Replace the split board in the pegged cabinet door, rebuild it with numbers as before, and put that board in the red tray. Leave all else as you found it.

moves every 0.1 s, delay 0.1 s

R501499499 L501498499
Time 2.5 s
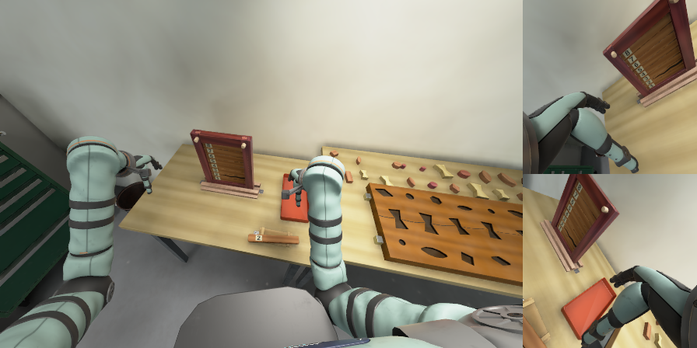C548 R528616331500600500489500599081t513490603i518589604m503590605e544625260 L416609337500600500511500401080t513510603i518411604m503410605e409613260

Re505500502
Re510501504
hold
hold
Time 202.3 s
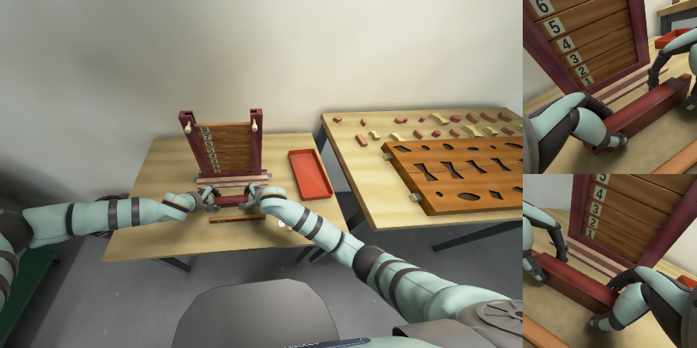C553 R489652329461592497492500600049t513508604i518570606m503570606e570620266 L461652326539592503507500400024t515482606i518445607m503445607e388578269

Lt498471492i499512496
hold
hold
Rt501512500i500488500m500487500
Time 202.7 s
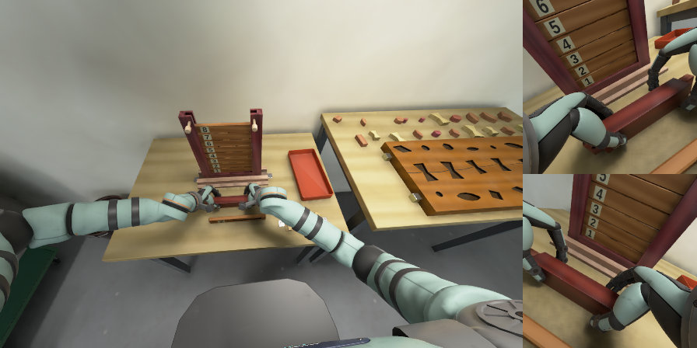C553 R489652329461592497492500600049t513508604i518570606m503570606e570620266 L461652326539592503507500400024t513481606i518444607m503444607e388578269

Rt502519500i500487500
Ri500487500m500487500
Ri500490499m500490499
Rt501513499i499489499m500489499
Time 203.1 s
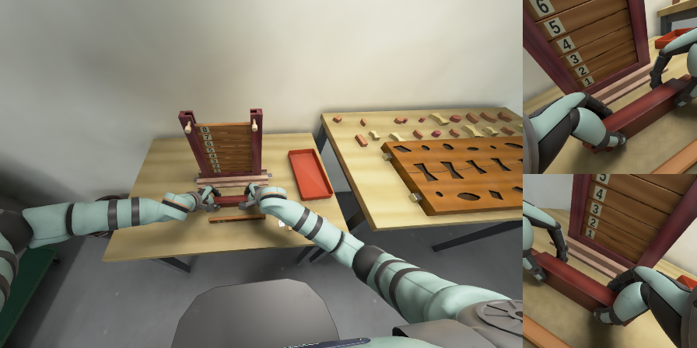C553 R489652329461592497492500600026t514520605i518559606m503559606e570620266 L461652327539592503507500400024t513480606i517444607m503444608e388578269

Rt502519496i499486498m500486497
Rt502527493i499485497m500485496
Rt502528492i499485496m501485494
Rt501531492
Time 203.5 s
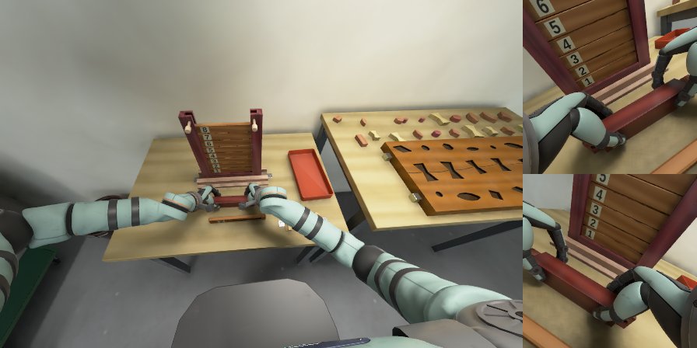C553 R489651329461592497492500600024t514519606i518555607m503555607e570620266 L461652327539592503507500400024t513480606i517444607m503443608e388578269

Rt501532491
hold
hold
R500492499 L501491499
R500483499 L501482499
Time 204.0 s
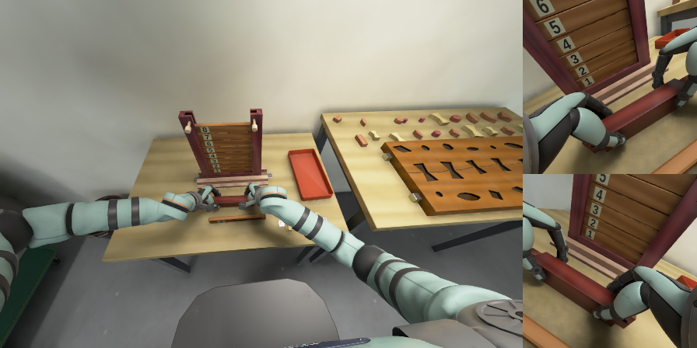C553 R489651329461592497492500600024t514519607i517556607m504555607e570620266 L461652327539592503507500400024t513480606i517443607m503443608e388578269

R500472499e499496507 L500472499e495480503
R500465498e498495509 L501464498e494474504
R501457497e494495509 L501456496e492470502
R501450495e490496511 L501450494e491467501
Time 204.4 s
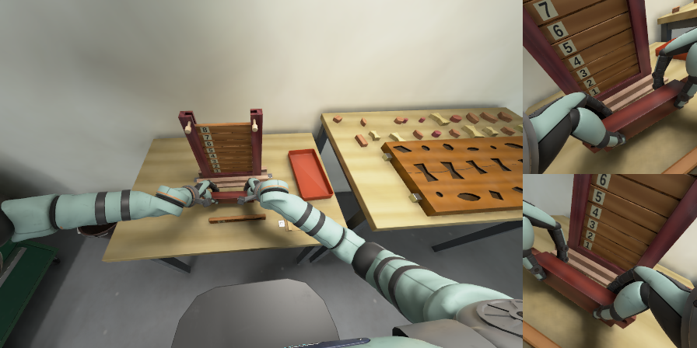C553 R489641328461592497492500600024t514519607i517556607m504556607e570619268 L461641326539592503507500400024t512480606i517443607m503443608e386570270

R501447495e486495513 L501447494e492465500
R500446496e483493514 L501446495500500500500e494464498
R500447497e486486522 L501447497e496464497
R501448497500500500500e490481528 L501449497e497465497
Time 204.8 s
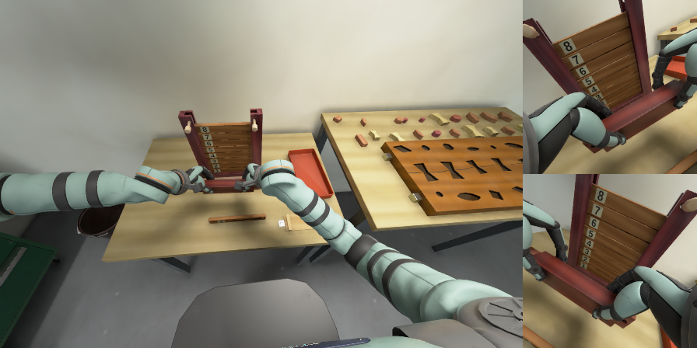C553 R489619327461592497492500600024t514519607i517556607m504556607e564617273 L461618324539592503508500400024t512480606i517443607m503443608e382555269

R501449499e487480528 L501450498e498466495
R500449499e489474532 L501449499500500500500
R500448499e489470532 L501449499
R501448500e489468530 L501449499
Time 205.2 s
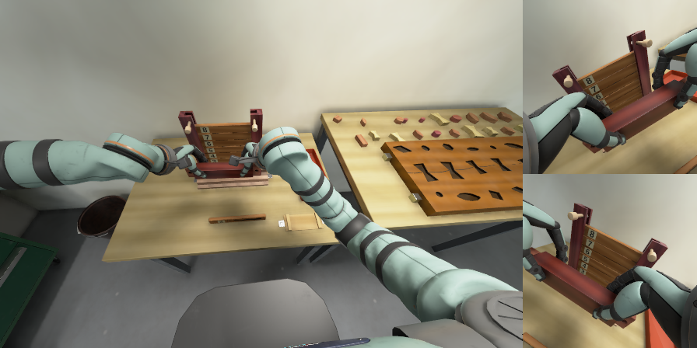C553 R489596326461592497492500600024t514519607i517556607m504556607e559607286 L461596324539592504508500400024t512480606i517443607m503443608e381539266

R500449501e501456536 L500449501
R500451505500500500500e516442540 L500451505
R500456517e517442532 L500457517
R499464529e503460518 L499464529
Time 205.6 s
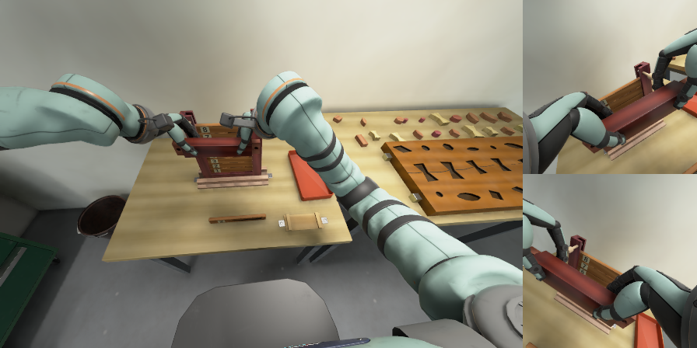C553 R488575327461592497492500600024t514519607i517556607m504556607e560587301 L461574325539592503508500400024t512480606i517443607m503443608e381527263

R498478539e489484507 L498479539
R497492545 L497493545
R496500546 L497501546
R497503543 L497503542
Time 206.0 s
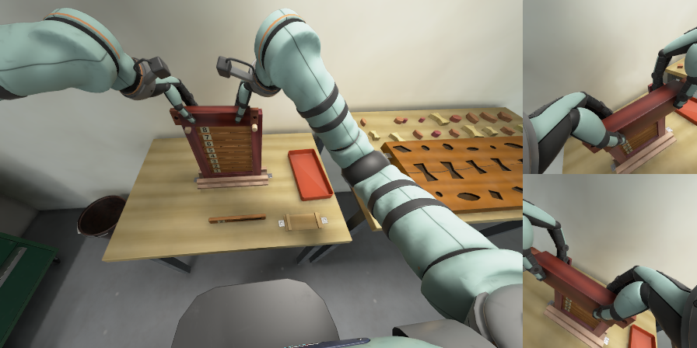C553 R487565344461592496491501600024t514519607i517556607m504556607e557576307 L460565342539592503508500400024t512480606i517443607m503443608e387525269

R498503532 L498503532
R500501520 L500503520
R501500508 L501501509
R500499501
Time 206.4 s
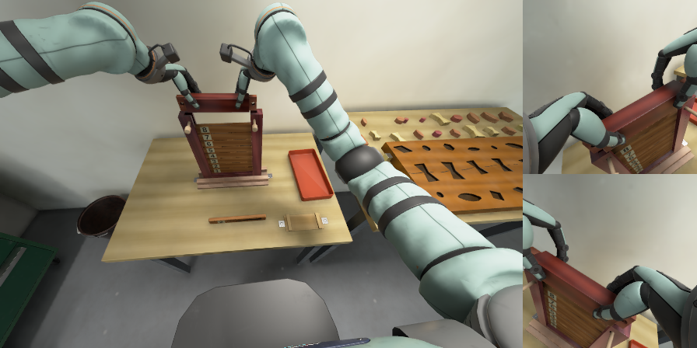C553 R486566358461592496491501600024t514519607i517556607m504556607e554574306 L459566356539592502508499400024t512480606i517443607m503443608e392528276

hold
hold
R501501500501499499500 L501502499500500499500
R501503501501499498500 L501505499501499498500
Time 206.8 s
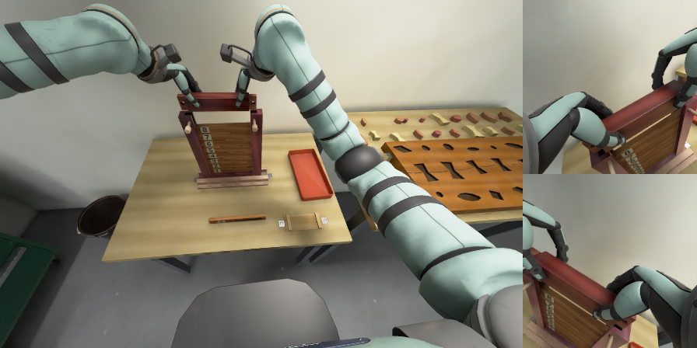C553 R486567359461592497492500600024t514519607i517556607m504556607e554574307 L458566357539592503508500400024t512480606i517443607m503443608e393529277

R500504500 L501505499
R500503499500500499500 L501504499500500499500
R501501498
L501499498
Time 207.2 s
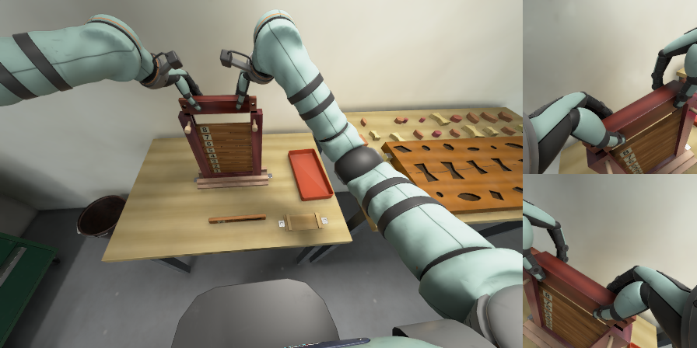C553 R486569360463593497491500600024t514519607i517556607m504556607e554574307 L458569357541591504509501400024t512480606i517443607m503443608e392531276

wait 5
L501498498
hold
hold
R501500499 L502500498
R502501499 L502501499500501500500
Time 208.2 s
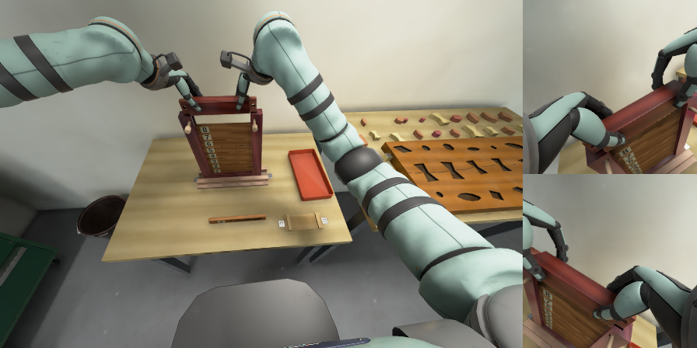C553 R486569360464593497490500600024t514519607i517556607m504556607e554575307 L458569357541591504509500400024t512480606i517443607m503443608e392531276

R501503499500501500500 L502502499
R501504499 L502503499
R501505499 L501505499
R500505500 L501506500
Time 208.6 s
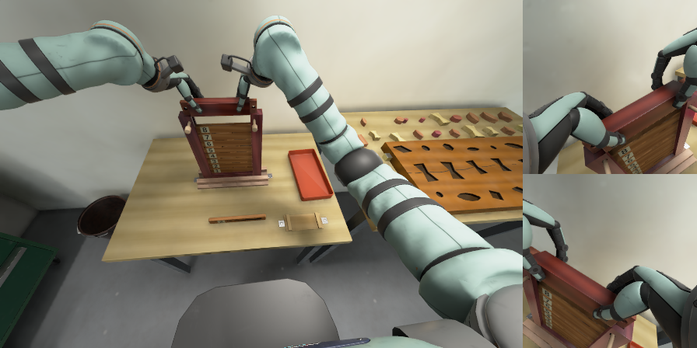C553 R486571360463593497491500600024t514519607i517556607m504556607e554576306 L459571357541591504508501400024t512479606i517443607m503443608e392532277

R500504500 L501505500
hold
hold
hold
